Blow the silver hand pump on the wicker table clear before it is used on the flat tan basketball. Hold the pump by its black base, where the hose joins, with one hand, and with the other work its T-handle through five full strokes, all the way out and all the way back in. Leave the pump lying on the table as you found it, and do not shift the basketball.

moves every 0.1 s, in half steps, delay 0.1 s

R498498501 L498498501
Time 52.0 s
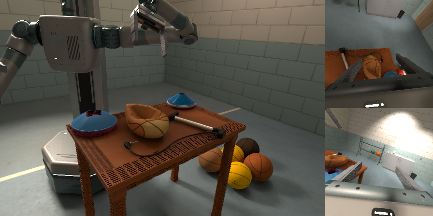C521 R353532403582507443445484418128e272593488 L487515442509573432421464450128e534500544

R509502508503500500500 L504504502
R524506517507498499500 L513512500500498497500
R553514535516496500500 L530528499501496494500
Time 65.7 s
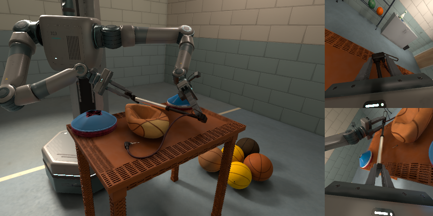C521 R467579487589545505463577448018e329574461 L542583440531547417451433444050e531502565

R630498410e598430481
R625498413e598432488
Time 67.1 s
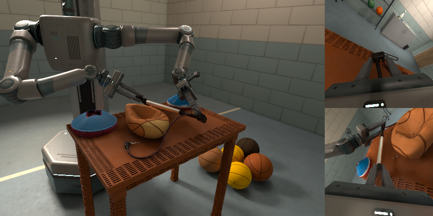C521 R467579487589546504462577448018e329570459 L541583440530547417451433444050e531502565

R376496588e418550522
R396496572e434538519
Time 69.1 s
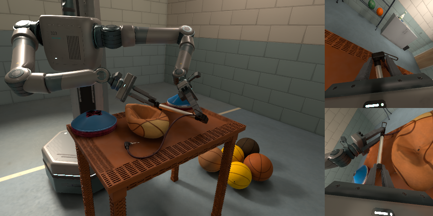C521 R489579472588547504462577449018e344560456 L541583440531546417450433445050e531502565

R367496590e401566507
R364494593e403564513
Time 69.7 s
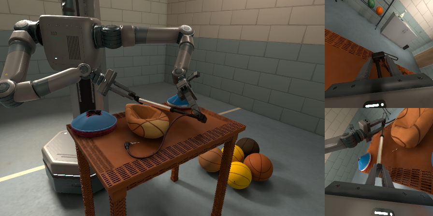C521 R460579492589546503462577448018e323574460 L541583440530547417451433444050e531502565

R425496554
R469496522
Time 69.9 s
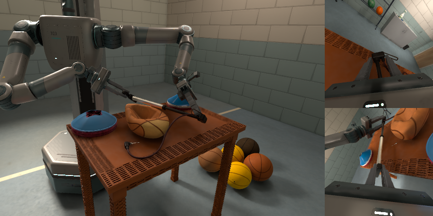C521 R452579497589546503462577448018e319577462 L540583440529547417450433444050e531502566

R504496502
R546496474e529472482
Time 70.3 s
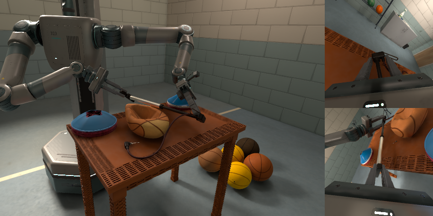C521 R454578496589545504463577448018e322575461 L542583441530547417451433444050e531502565

R627500412e586436473
R633498410e593434479
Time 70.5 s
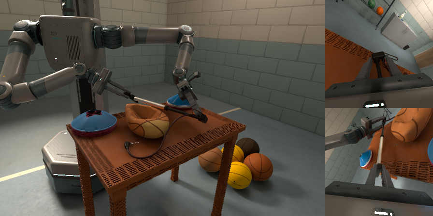C521 R462579490589546505463577448018e328571458 L542583440531547417451433444050e531502565

R630498410e597432484
R627498412e599432490
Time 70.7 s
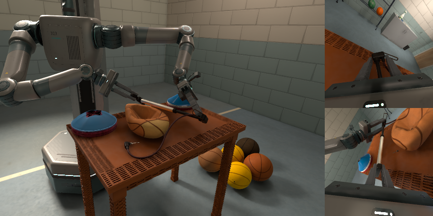C521 R472579483589546505463577448018e335565456 L542583440531546417451433444050e531502565

R617498420e594436497
R596496434
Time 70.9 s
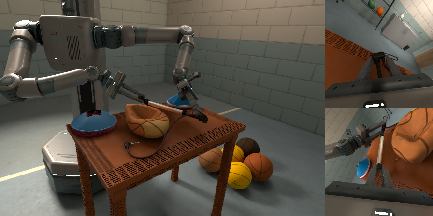C521 R482579476589546506463577448018e342559455 L542583440531546417451433444050e531502565

R570496452
R540496470
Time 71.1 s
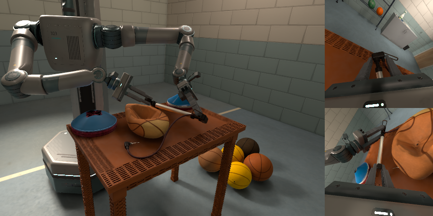C521 R490579471589546506463577448018e347556456 L542583440531546417451433444050e531502565

hold
hold
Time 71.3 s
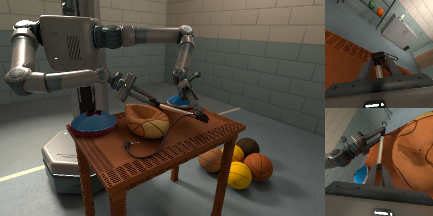C521 R492579470588546506463577448018e348554455 L544583440532546417451433444050e531503564

hold
hold
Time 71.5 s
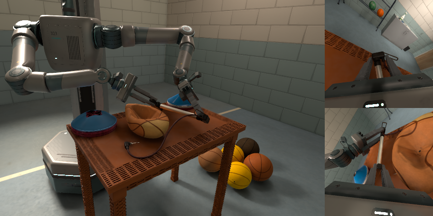C521 R492579469588546506463577448018e348554455 L544583439533546417451434444050e531503564

R491498505
R468498520
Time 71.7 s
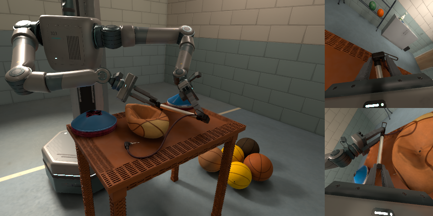C521 R492579470588547506463577448018e348554455 L543583439532546417451433444050e531503564

R434498545e448548505
R404496569e425562506
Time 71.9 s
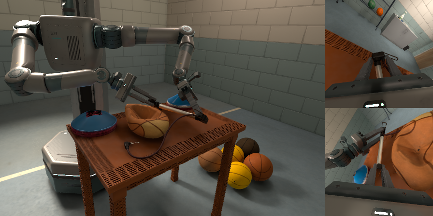C521 R487579473588546504462577448017e346557456 L541583440530546417450433445050e531502565

R378496584e408566507
R367494590e403566510
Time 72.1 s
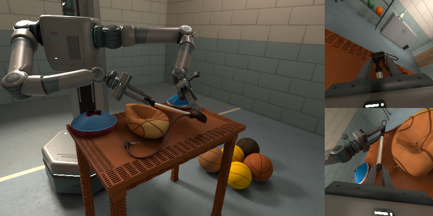C521 R478579479589546504462577448018e339563456 L541583440530547417450433445050e531502565

R366494591e406562513
R367494593e410560518
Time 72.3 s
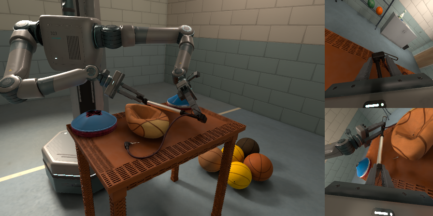C521 R468579486589546504462577448018e332568457 L541583440530547417450433444050e531502565

R374496589e417554520
R384496582e425548521
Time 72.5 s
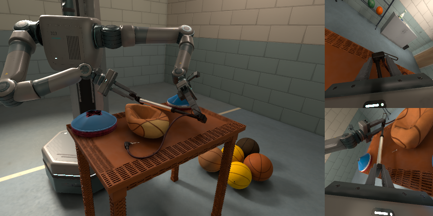C521 R461579491589546503462577448018e325573459 L541583440530547417451433444050e531502565

R407496566e440534517
R435496547
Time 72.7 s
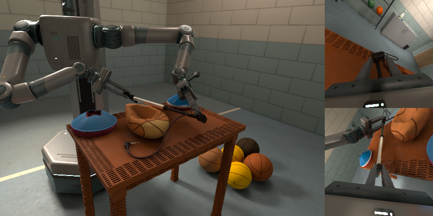C521 R452579497589546503462577448018e320576461 L540583441529547417450433444050e531502565

R478496517
R515496496
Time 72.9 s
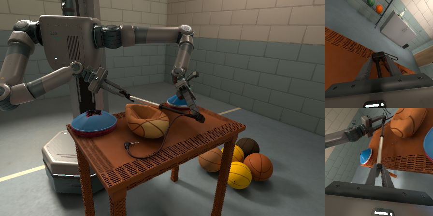C521 R451579498589546503462577448018e319577462 L539583441528548417450433445050e531502566

R555496466e533470481
R588498440e557454472
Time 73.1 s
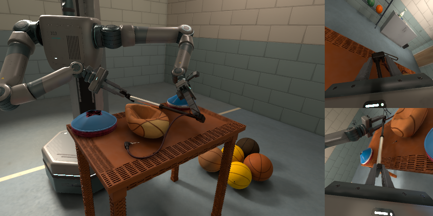C521 R455578496589545504463577448018e320576461 L542583441531547417451433444050e531502566

R615498419e576440470
R627500412e588436473
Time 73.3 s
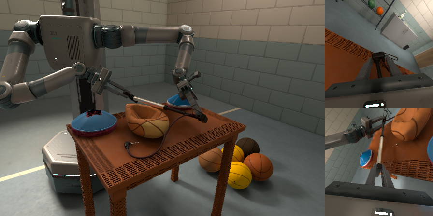C521 R463579489589546505463577448018e325572459 L542583440531547417451433444050e531502565

R631498411e595434481
R631498411e598434486
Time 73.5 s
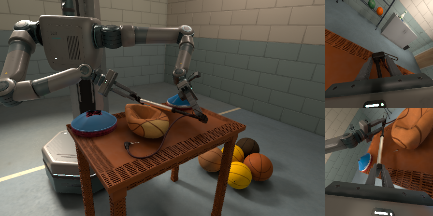C521 R471579484589546505463577448018e332567457 L542583440531546417451433444050e531502565

R628498411e601432492
R621498417e598432498
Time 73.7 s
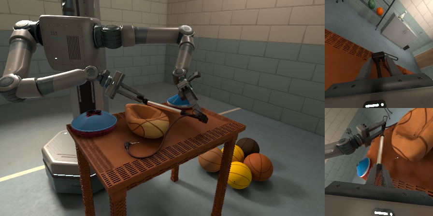C521 R481579477589546506463577448018e339561456 L542583440531546417451433444050e531503565

R599496432
R568496451
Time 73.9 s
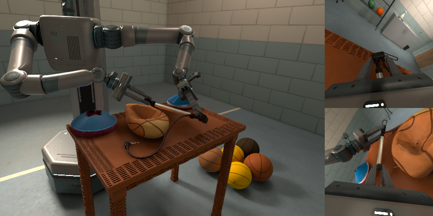C521 R491579470589546506463577448018e346556455 L542583440531546417451433444050e531502565

R520496484
R479498509
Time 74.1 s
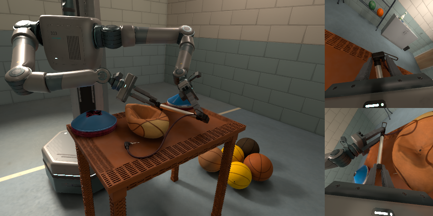C521 R492579470588546506463577448018e348554455 L543583439532546417451433444050e531503564

R440496540
R405496567e428564506
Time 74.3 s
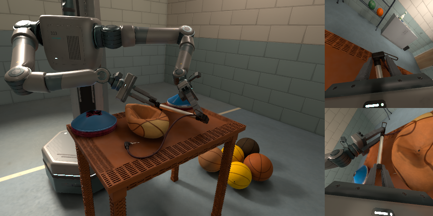C521 R488579472588546504462577449017e346556456 L541583440530546417450433445050e531502565

R379496586e408570507
R367494590e401566507
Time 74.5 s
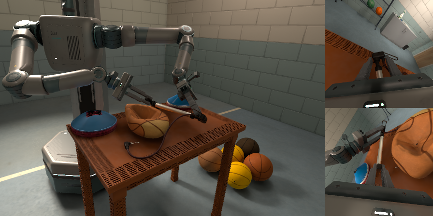C521 R482579477589546504462577448018e340562456 L541583440530546417450433445050e531502566

R366494591e405562512
R367494593e408560517
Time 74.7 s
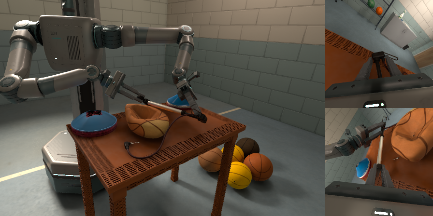C521 R471579484589546504462577448018e333567457 L541583440530547417450433444050e531502565

R370496590e414556520
R378496587e421550522
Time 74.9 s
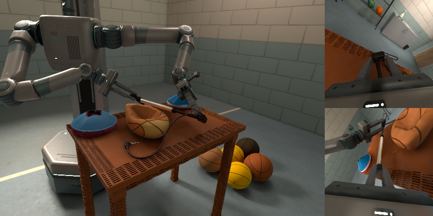C521 R459579492589546503462577448018e326572459 L541583440530547417451433444050e531502565

R398496571e434538519
R429496552
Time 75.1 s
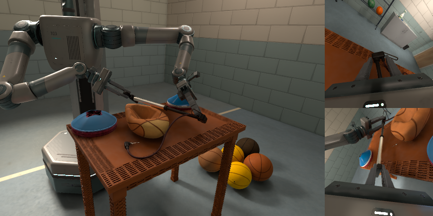C521 R453579496589546503462577448018e320576461 L541583440530547417450433444050e531502565

R473496521
R508496501
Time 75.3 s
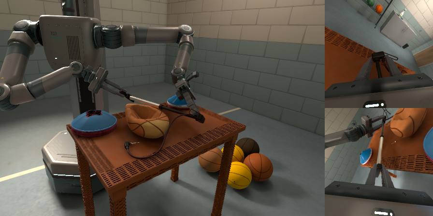C521 R451579498589546503462577448018e319577462 L538583441528548417450433445050e530502566

R549496471e531470481
R583496444e554454472
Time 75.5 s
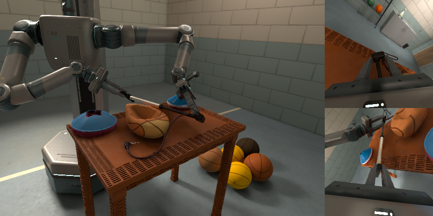C521 R454579496589545504463577448018e320576461 L542583441530547417450433444050e531502566

R612498422e575440469
R628498411e588436473
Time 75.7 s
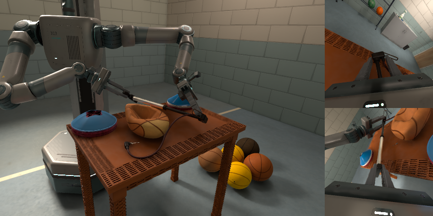C521 R460579491589546504463577448018e325572459 L542583440531547417451433444050e531502565

R633498410e593434479
R631498411e598432486
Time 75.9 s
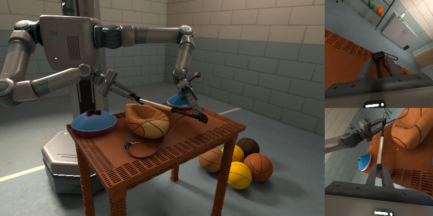C521 R473579483589546505463577448018e331567457 L542583440531546417451433444050e531502565

R625498413e598434491
R615498419e593436498
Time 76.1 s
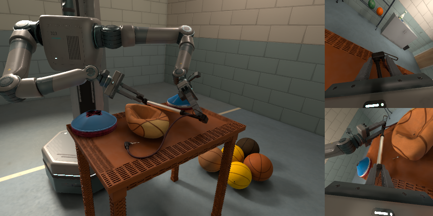C521 R482579476589546506463577448018e338561455 L542583440531546417450433444050e531502565

R593498434e577448503
R567496452
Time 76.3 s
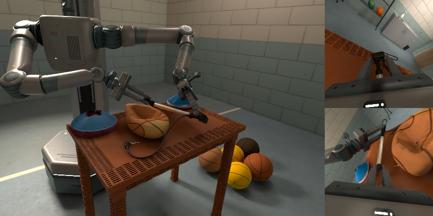C521 R488579472589546506463577448017e345556455 L542583440531546417450433444050e531502565

R539496472
hold
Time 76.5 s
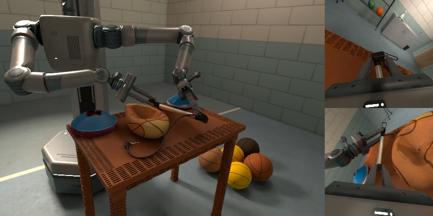C521 R492579470589546506463577448018e348554455 L543583440532546417451433444050e531502565

hold
R509498493
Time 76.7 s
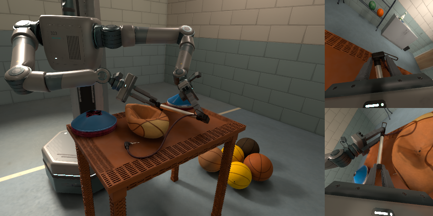C521 R492579469588546506463577448018e348553455 L544583439533546417451433444050e531503564

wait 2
R500510500 L481510508
R491520505 L481520508
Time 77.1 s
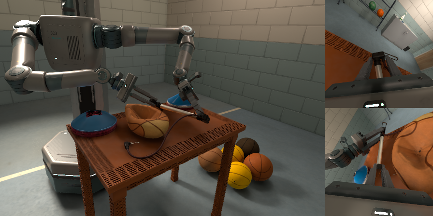C521 R492579469588546506463577448018e348554455 L544583439533546417451433444050e531503564

R486526508 L481526508
R486524508 L485524507
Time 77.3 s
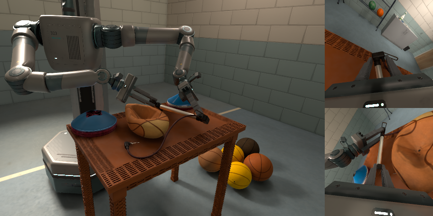C521 R492581470588546506463577448018e347556456 L543585440532546417451433444050e531504564

R489516509 L491516505
R492508506499502498525
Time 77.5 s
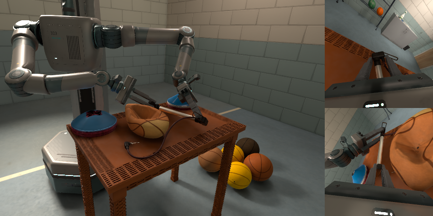C521 R491583471589546505463577448018e347558457 L542587440531546417450433444050e531504563

hold
hold
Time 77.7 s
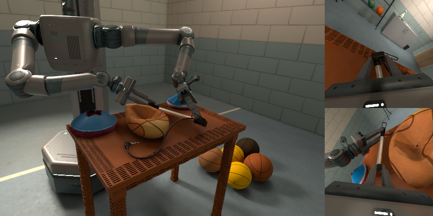C521 R490583471589546505463577448038e346559457 L542588440531547417451433444050e531504563

R497498500499500498500
R496496501
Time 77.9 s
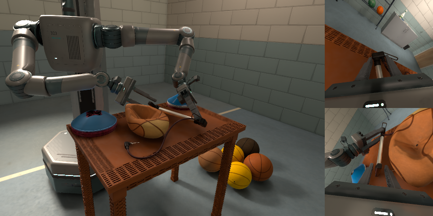C521 R490584471589546504463577448043e346559457 L542588440531547417451433444050e531504563

R485492504
R469484506
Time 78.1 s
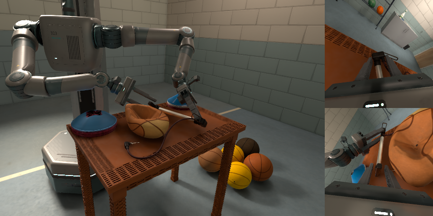C521 R490583471589546504463577448043e346559457 L542588440531547417451433444050e531504563

R446472509e457500481 L505496496502500496500
R426456513e442496475 L513498490507502492500
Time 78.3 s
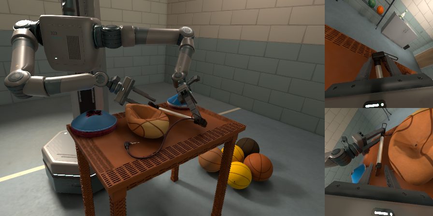C521 R487582471589546504463577448043e343560456 L542588440531547417450434444050e531504563

R420440512e440486469 L528502480514502486500
R425424511e447474468 L539504472522500480500
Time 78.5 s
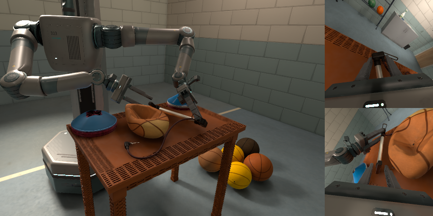C521 R482579472589546504463577448043e338559454 L543588439531548418449436443050e532504561

R441416509e462464469 L548510467530500476500
R455416505500500500540e475458471 L549512466533500474500
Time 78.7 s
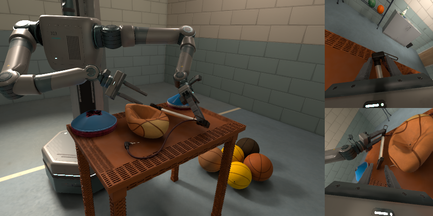C521 R476574473589546504463577448043e334557451 L546589437534551421445442439050e533502556

R471430502500500500540 L549514469534500473500
R481448502500500500540 L549514474534500473500
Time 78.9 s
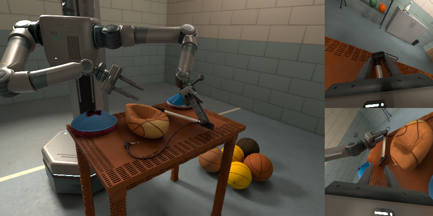C521 R473566473589546504463577448083e332554449 L551590434538557427441455434050e533501551

R490468503500498500540 L542516479536500471500
R494484502500498500540 L542516485536498471500
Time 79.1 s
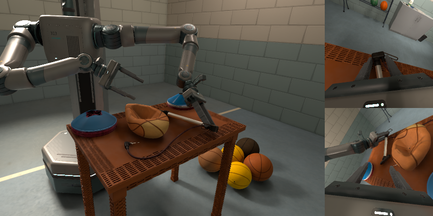C521 R472563473589546504463577448103e332552449 L554591432542559431438463431050e534501546

R497492502500500500510 L537516491535498470500
L532516498534498473500
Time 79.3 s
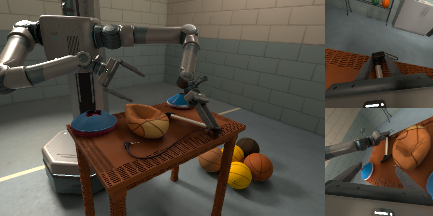C521 R472562473589546505463577448128e332552448 L557593431546562437436475427050e534503542

L527516504531500478500
L521516507528500483500
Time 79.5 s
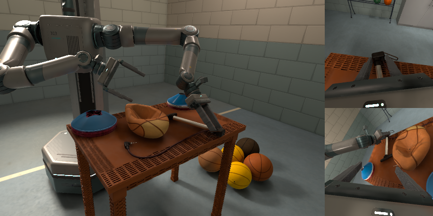C521 R472562473589546504463577448128e332552448 L560594430551564443435486425050e534504539

L513512507523500490500
L508508507515500493500
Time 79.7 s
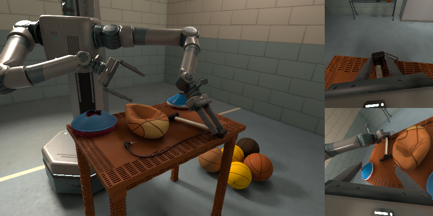C521 R472562473589546504463577448128e332552448 L562596431555567449434496425050e534505537

hold
hold
